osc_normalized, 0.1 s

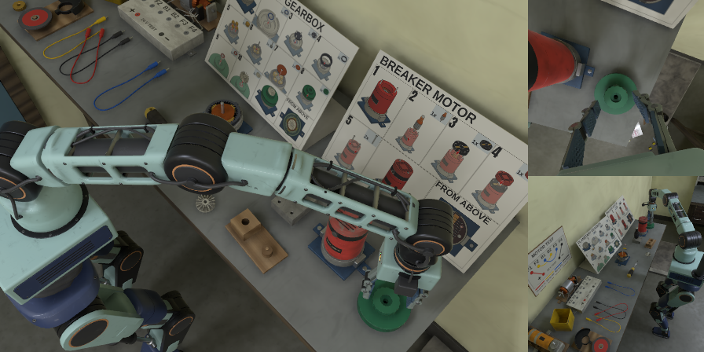R 422 -560 72, 0 0 -100, 56 -83 0, 72. Base. Camera 16 -643 1005, 37 41 -84, 74 -67 0

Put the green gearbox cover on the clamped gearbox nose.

[0.000, 0.000, -0.019, 0.000, 0.000, 0.000, -0.05, 0.000, 0.000, 0.000]
